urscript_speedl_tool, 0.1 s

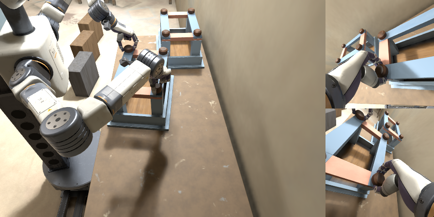R -31 603 684, -1 100 0, 27 1 96, 39, tips 15 20 124, 24 74 125, 6 74 125, -9 41 58, -21 40 52. L -183 602 991, 0 100 0, -96 0 -29, 39, tips 16 -20 124, 23 -74 125, 6 -74 125, -10 -40 58, -21 -41 53. Camera 821, -1 73 68, 100 1 0

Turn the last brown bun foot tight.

speedl(in_tool([0.004, 0.000, 0.009, 0.03, 0.00, 1.54]), a=5) # right
rq_move(189) # right
set_thumb([0.000, 0.000, 0.000]) # right
set_index([0.000, 0.000, 0.000]) # right
set_middle([0.000, 0.000, 0.000]) # right
set_ring([-0.010, 0.007, -0.003]) # right
set_little([0.000, 0.000, 0.000]) # right
speedl(in_tool([0.006, 0.007, 0.007, 0.00, 0.06, 1.63]), a=5) # left
rq_move(189) # left
set_thumb([0.000, 0.000, 0.000]) # left
set_index([0.000, 0.000, 0.000]) # left
set_middle([0.000, 0.000, 0.000]) # left
set_ring([0.000, 0.000, 0.000]) # left
set_little([-0.004, -0.008, -0.017]) # left
